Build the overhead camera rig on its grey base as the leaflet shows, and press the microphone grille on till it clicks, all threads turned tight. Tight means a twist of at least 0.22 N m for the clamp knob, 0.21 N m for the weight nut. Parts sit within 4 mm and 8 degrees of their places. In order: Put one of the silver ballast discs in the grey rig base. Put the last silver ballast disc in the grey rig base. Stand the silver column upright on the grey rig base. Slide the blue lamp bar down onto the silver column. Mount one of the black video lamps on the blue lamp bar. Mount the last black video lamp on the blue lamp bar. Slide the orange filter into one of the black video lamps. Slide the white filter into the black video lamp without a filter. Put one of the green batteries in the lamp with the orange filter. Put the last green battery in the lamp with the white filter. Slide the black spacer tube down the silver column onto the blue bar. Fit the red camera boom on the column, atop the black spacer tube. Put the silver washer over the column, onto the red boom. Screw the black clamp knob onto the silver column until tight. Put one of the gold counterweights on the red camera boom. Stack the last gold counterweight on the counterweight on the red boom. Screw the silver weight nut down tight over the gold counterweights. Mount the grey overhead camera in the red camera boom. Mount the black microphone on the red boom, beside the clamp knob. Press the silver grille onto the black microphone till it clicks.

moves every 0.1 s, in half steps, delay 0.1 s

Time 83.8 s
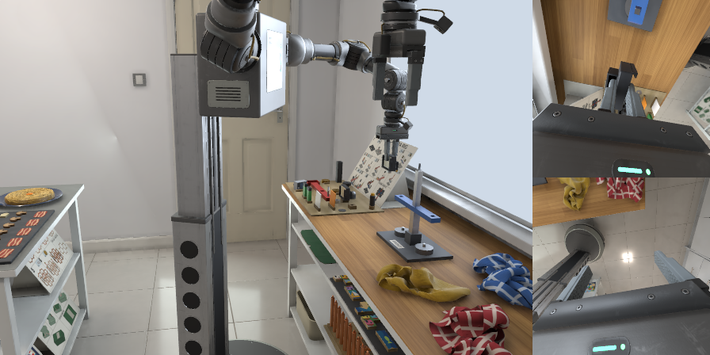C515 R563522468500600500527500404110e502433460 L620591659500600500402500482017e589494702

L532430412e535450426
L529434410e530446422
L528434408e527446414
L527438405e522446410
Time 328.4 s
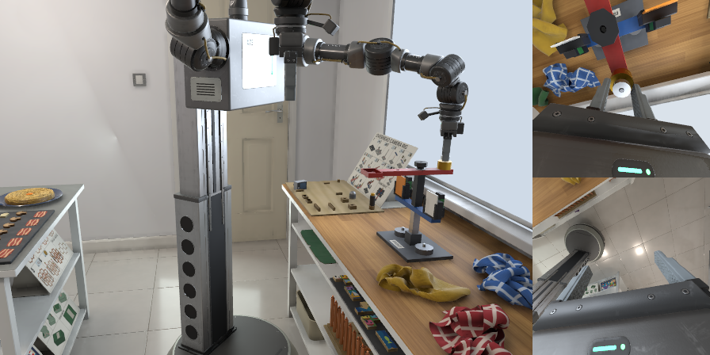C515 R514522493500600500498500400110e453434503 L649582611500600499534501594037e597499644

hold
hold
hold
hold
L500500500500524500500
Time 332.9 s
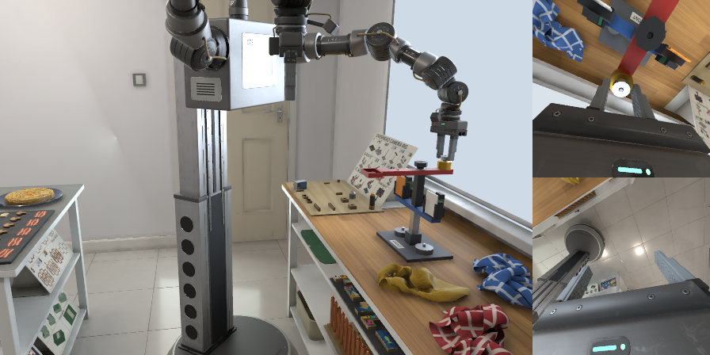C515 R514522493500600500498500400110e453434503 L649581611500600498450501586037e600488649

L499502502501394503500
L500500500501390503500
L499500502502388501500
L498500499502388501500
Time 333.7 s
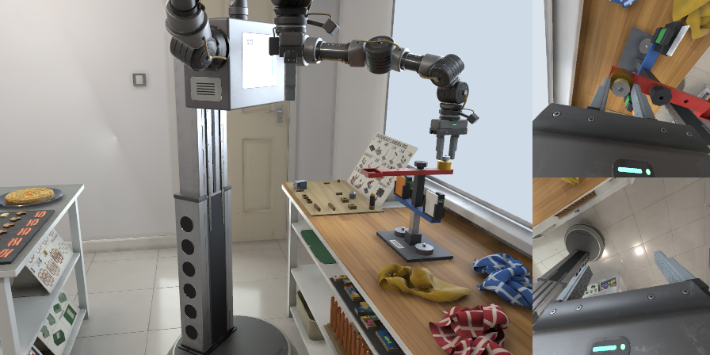C515 R513522493500600500498500400110e453434503 L649581611499600498408498461037e598498644

L499500502502388501500e501502498
L500500500502390501500e498498499
L500500500501388503500e498496499
L500500500501388503500e500496500
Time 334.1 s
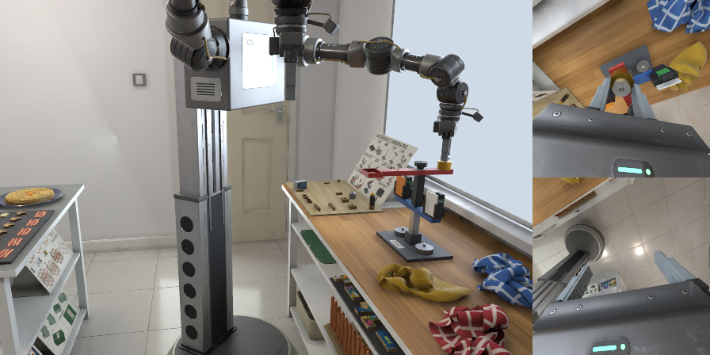C515 R514521493500600500498500400110e453434503 L649582611499600499463499407037e598499644

L500500500499388502500e499504502
L500500500500386500500e500506500
L499500502502388501500e500500500
L499498502501388503500e502496501
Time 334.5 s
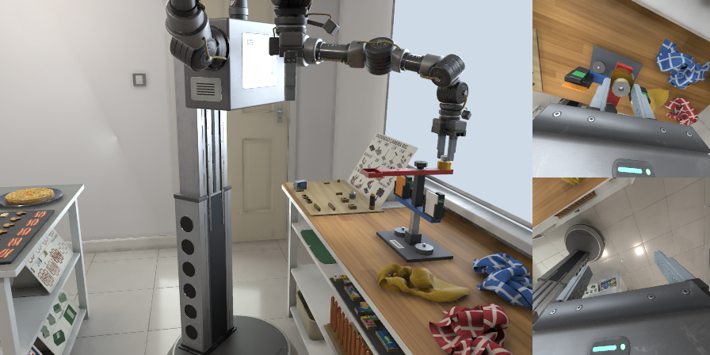C515 R514522493500600500498500400110e453434503 L649582611500600498539499408037e598499644

L500498500501386503500e498496499
L500500500501388503500e501498498
L498500499502388501500e499502497
L500500500502386501500e498502499
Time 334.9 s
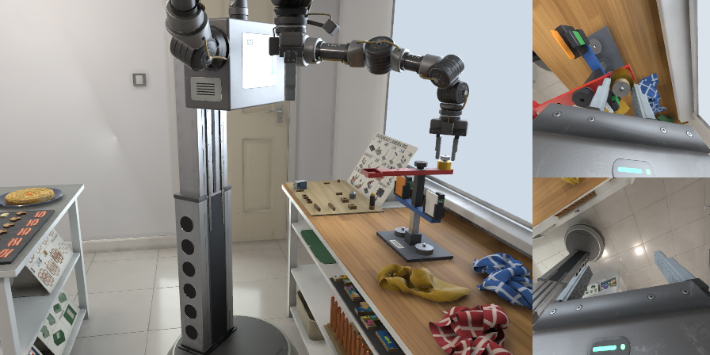C515 R513522493500600500498500400110e453434503 L649581611499600499596500472037e598498644

L499500502499386502500e503502503
L499500502499386502500e502500505
L499500502501388503500e502496501
L498500499501390503500e499500497
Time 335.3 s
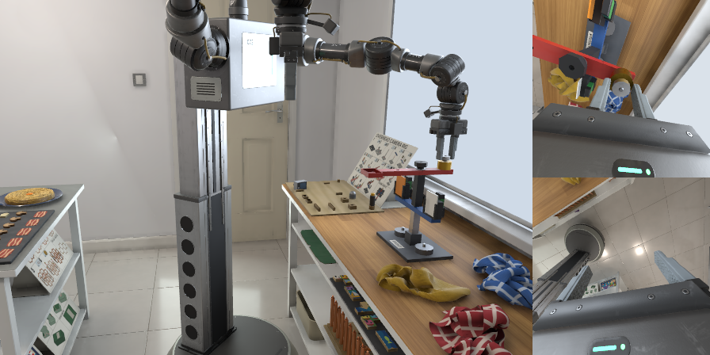C515 R514522493500600500498500400110e454434503 L649582611499600499587502549037e598498644

L501498498502388501500e499498497
L500500500502392501500
L500500500500432500500e497504501
hold
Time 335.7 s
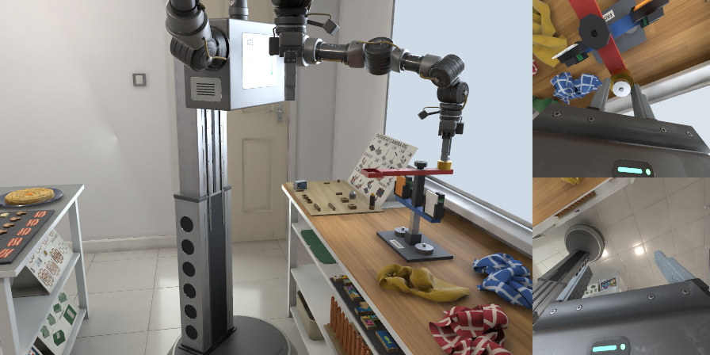C515 R513522493500600500498500400110e453434503 L649582610499600499538501593037e597499643

L501498503500496500500
L499500502500500500463
hold
hold
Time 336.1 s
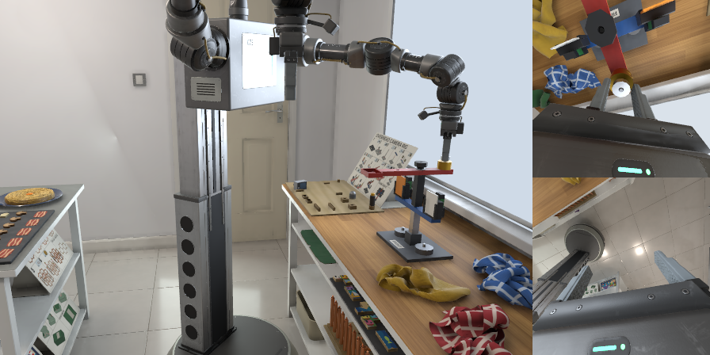C515 R514521493500600500498500400110e453434503 L649582611500600499536501593037e597499643

hold
hold
hold
L500498500500508500500
L500498500500544500500
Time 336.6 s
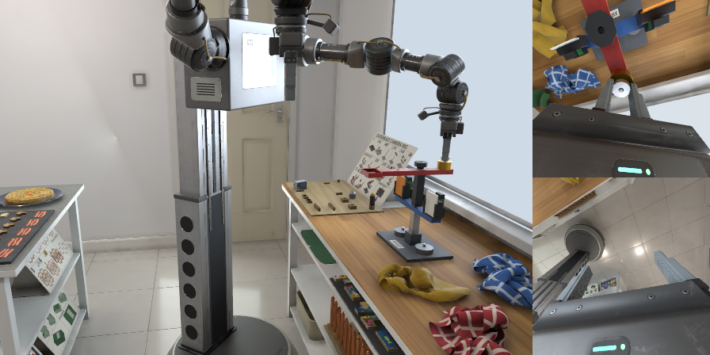C515 R514522493500600500498500400110e453434503 L649582611500600499536501593027e598499644

L500498500500584500500
L500498500498606499500
L499498502499612497500
L499498502499614497500
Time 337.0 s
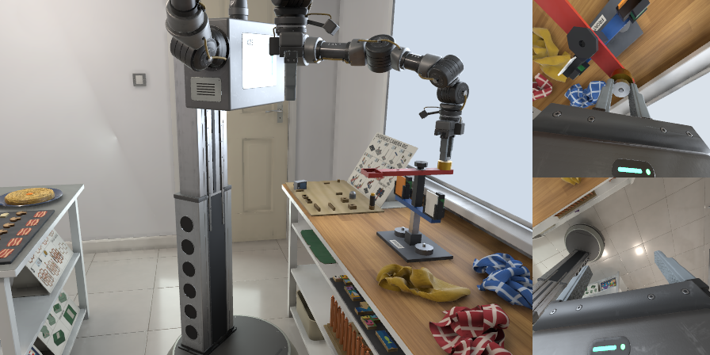C515 R514522493500600500498500400110e453434503 L649582611499600499581502559027e599495647

L500498500499614497500e502492505
L502498501501612498500
L501498498499612497500e499502497
L500498500499612497500e500502500
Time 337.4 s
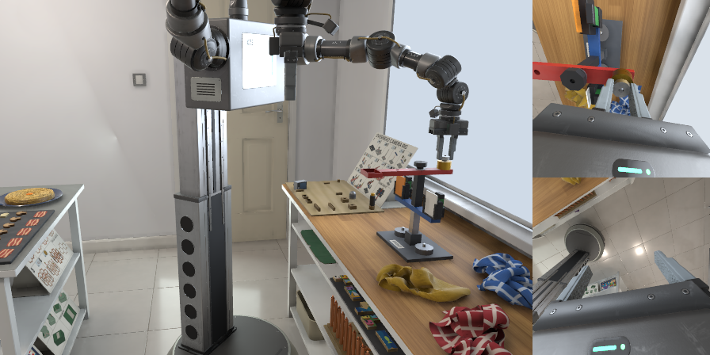C515 R514522493500600500498500400110e453434503 L649582611499600499600501493027e600493647

L500498500499612497500e498502499
L502498501499614497500e501500498
L502498501499614497500e500498500
L503498499497614497500e502498505
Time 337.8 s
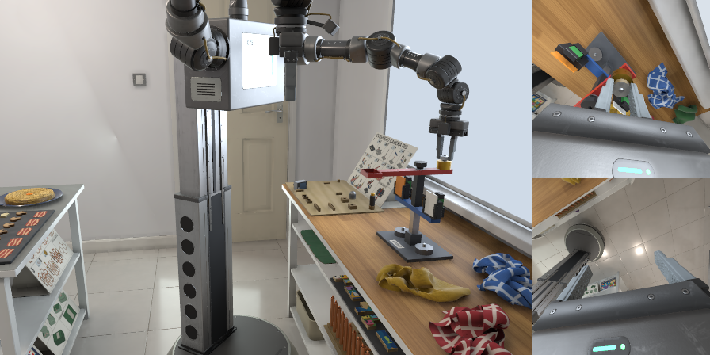C515 R514522493500600500498500400110e453434503 L649582611498600499558500418027e599494647

L503498499497614497500e504496506
L503498499497614497500e504496506
L500498500497612497500e503496508
L500498500497614497500
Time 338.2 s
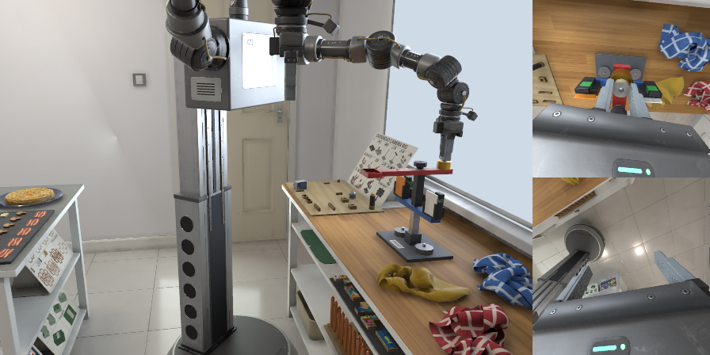C515 R514522493500600500498500400110e453434503 L649582611499600499493499400027e599494647

L500498500498614499500e501496503
L500498500498614499500e500506500
L500498500499614497500e499508502
L500498500499612497500e499502502
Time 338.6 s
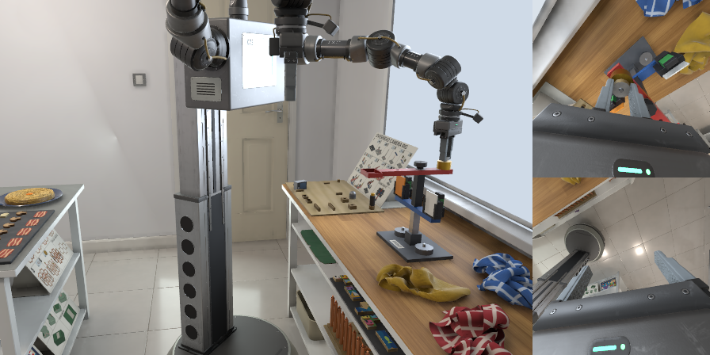C515 R514522493500600500498500400110e453434503 L649582611499600499418499443027e599494647

L502498501499614497500
L502498501499614497500e502496501
L502498501499608497500
L501498503500572500500e499500497
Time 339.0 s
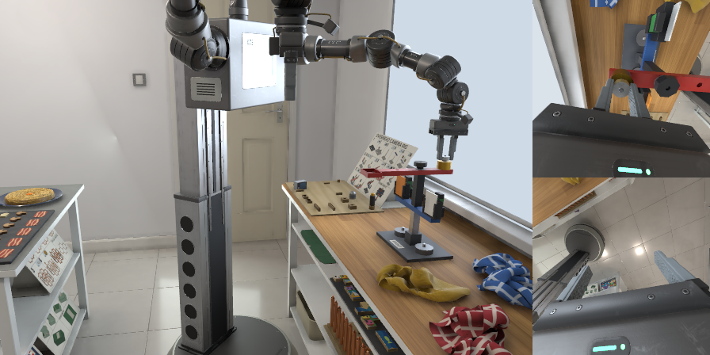C515 R513522493500600500498500400110e453434503 L649582611499600499401500517028e600493647

L499498502500532500500
hold
hold
hold
